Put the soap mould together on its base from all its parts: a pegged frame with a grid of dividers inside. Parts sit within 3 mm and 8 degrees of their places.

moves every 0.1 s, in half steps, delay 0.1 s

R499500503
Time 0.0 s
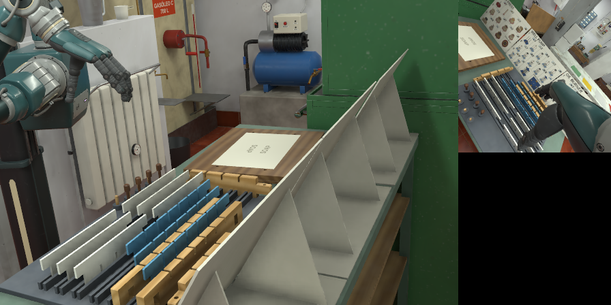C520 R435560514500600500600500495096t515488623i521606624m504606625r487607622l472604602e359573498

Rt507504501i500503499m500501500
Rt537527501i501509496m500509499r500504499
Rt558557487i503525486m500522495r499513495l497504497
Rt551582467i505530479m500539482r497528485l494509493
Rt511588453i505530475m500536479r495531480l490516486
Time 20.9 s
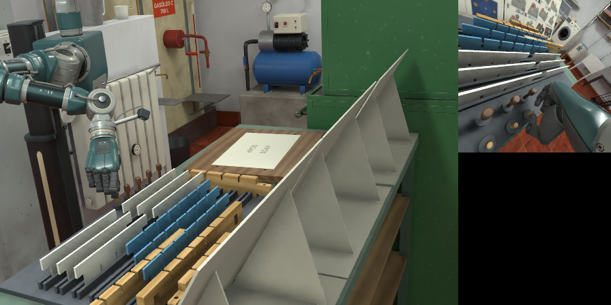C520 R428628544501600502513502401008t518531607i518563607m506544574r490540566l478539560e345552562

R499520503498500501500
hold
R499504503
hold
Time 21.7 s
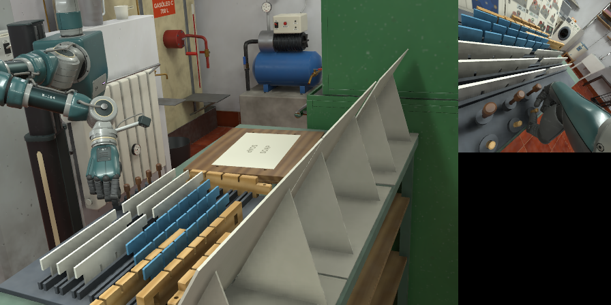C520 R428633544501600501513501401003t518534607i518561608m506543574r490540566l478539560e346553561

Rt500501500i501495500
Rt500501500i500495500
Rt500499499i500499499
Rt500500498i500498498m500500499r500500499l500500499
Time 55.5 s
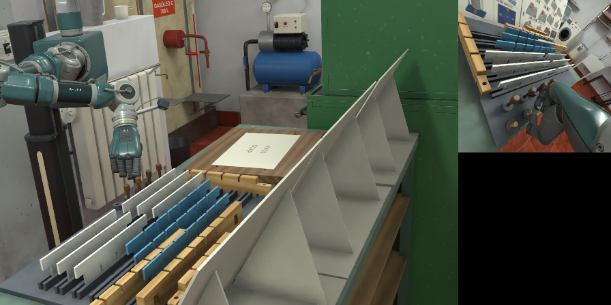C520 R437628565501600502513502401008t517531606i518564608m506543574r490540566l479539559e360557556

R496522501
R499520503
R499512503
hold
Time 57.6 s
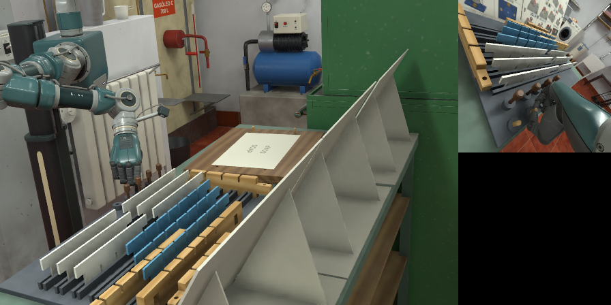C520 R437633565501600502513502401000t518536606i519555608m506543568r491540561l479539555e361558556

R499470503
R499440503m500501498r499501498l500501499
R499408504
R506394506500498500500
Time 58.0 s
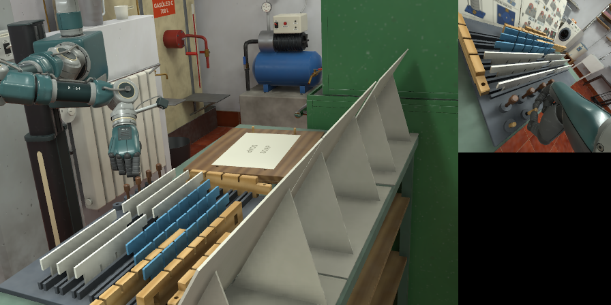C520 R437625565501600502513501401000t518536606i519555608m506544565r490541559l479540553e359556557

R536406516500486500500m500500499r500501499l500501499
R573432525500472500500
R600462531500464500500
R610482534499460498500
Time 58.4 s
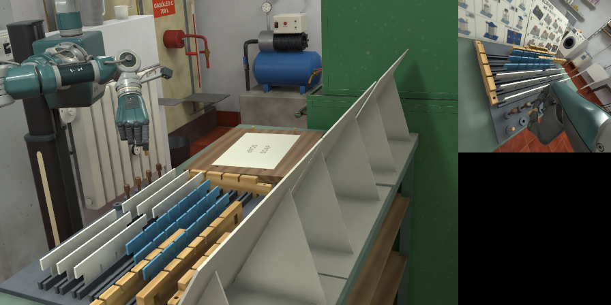C520 R447608568501600501526501403000t518536606i519555608m506544564r490542558l478541552e362559556

R610492536497460499500
R608496537497458499500e589540501
R608498537497458499500e582536508
R610498534499458496500e577530511
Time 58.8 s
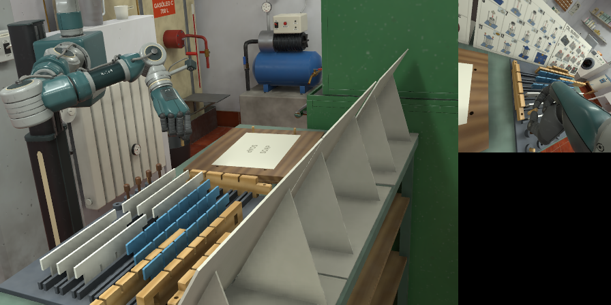C520 R467606574501600501549500413000t518536606i519555608m506544564r490542558l478541552e381569555

R608500535499460496500e574534516
R608498535499460496500e576526520
R608500535499458496500
R610502534497458497500
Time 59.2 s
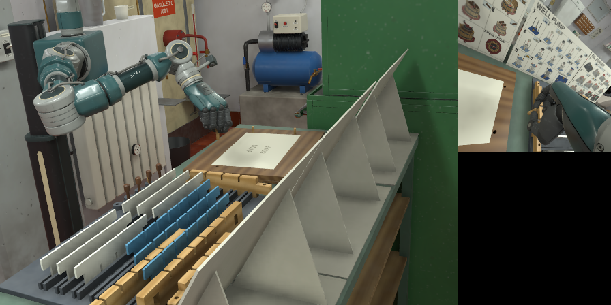C520 R492606582502600500575499434000t518536606i519555608m506544564r490542558l478541552e398576558

R608510535497460497500
R605524534497460497500
R586554527499466498500
R563578520499476498500
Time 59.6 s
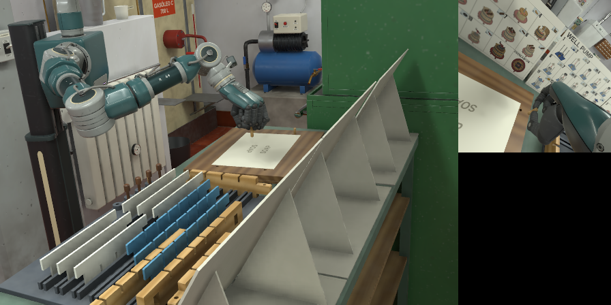C520 R514609589504600499591497458000t518536606i519555608m506544564r490542558l478541552e414580565

R530584509499488498500
R509572503
R498544501
R496518501
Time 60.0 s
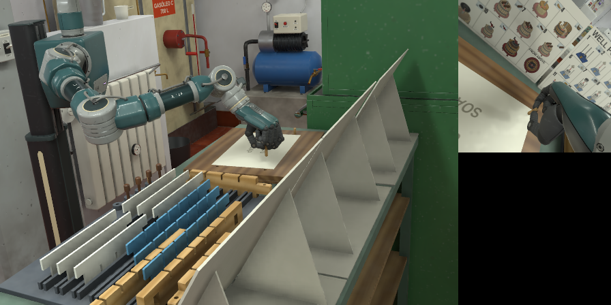C520 R520625590504600500594496465000t518536606i519555608m506544564r490542558l478541552e418586569

hold
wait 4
R496498501
hold
hold
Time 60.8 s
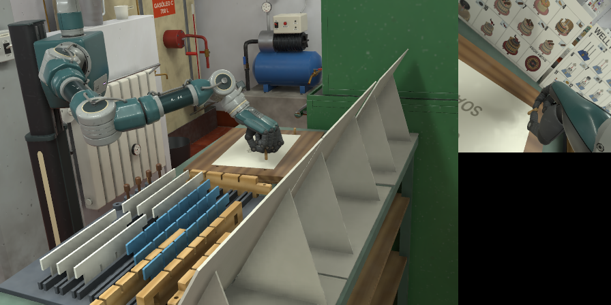C520 R520626590504600500593496465000t518536606i519555608m506544564r490542558l478541552e417587568

hold
R496504487
R493510473
R491514465499500498500
R492512469e484494490
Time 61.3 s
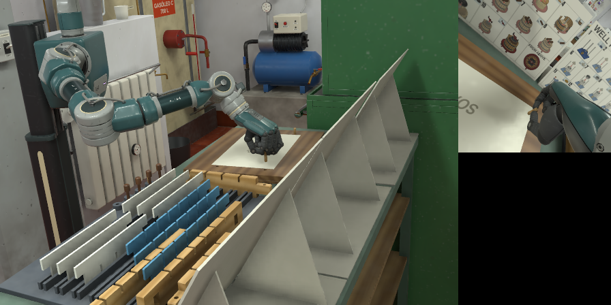C520 R520626588504600500593496465000t518536606i519555608m506544564r490542558l478541552e416587568

R494508481
hold
hold
hold
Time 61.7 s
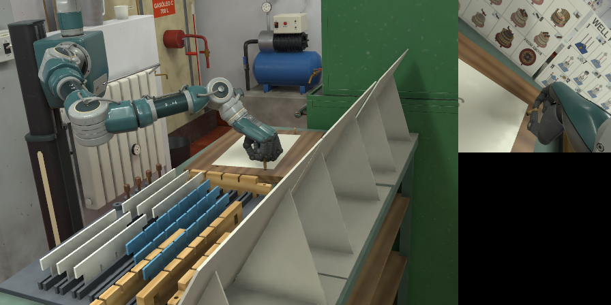C520 R519629583505600500593495465000t518536606i519555608m506544564r490542558l478541552e413586566

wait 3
R499502503
R499504503
R497506503
R497506503
R499508503
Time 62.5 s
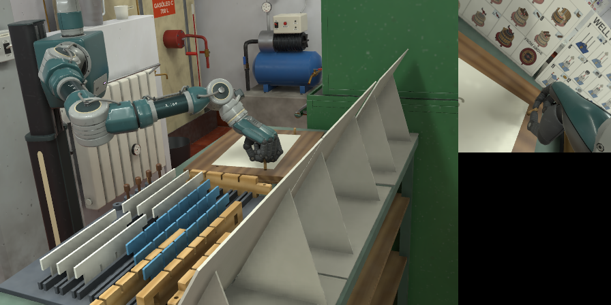C520 R519630583505600500593495465000t518536606i519555608m506544564r490542558l478541552e413587566

R499510503
R499498503
hold
hold
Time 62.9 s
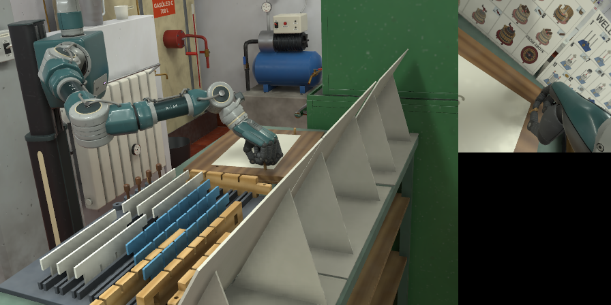C520 R519631583505600500593496465000t518536605i519555608m506544564r490542558l478541552e413587566

hold
hold
hold
R496494501501500502500
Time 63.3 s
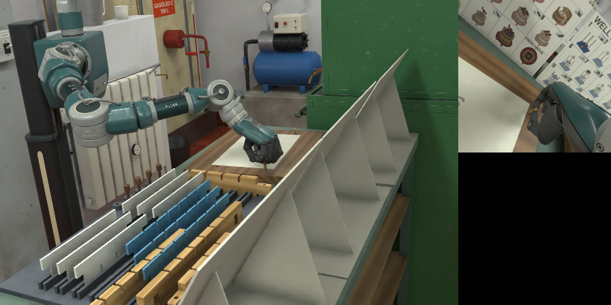C520 R519630583505600500593495465000t518536605i519555608m506544564r490542558l478541552e413587566

R496490501
R498490501
hold
hold
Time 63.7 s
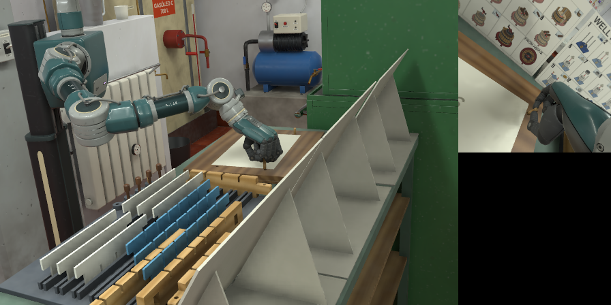C520 R519629583504600500594496465000t518536605i519555608m506544564r490542558l478541552e414587566

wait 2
R497500503497500499500
hold
R499504503
R499504503
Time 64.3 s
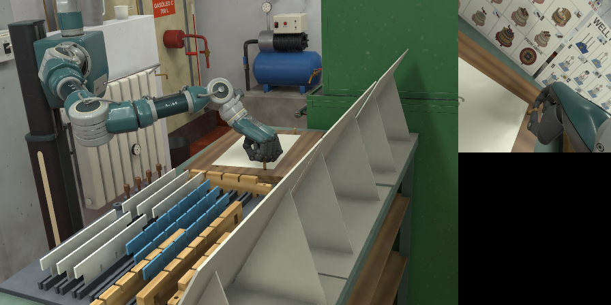C520 R519629583505600499594495465000t518536605i519555608m506544564r490542558l478541552e413587566

R499506503
R499506503
R499508503
R499510503
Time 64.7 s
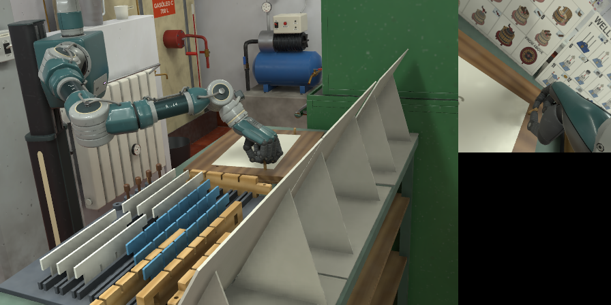C520 R519630583505600499593495465000t518536605i519555608m506544564r490542558l478541552e414587566

R497510503
R497508503
R499504503
hold
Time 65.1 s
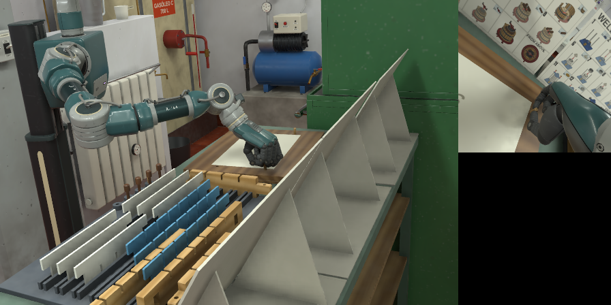C520 R519633583505600499593495465000t518536605i519555608m506544564r490542558l478541552e413588567

hold
hold
Rt500502499i500498499
Rt500501500i500499500
Rt500499500i500501500
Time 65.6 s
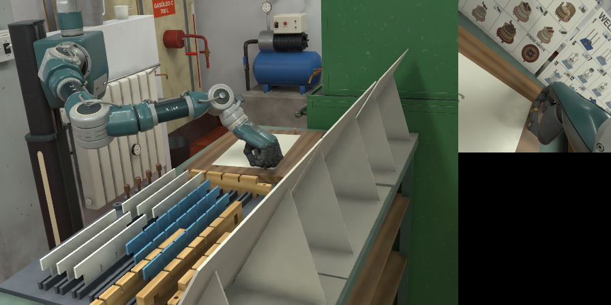C520 R519633583504600499593495465000t518536605i519555608m506544564r490542558l478541552e413588567

Rt500498500i500502500
Rt500497500i500502499
Rt500497500i500503500
Rt500495501i499507500m500499503r500500502l500500502
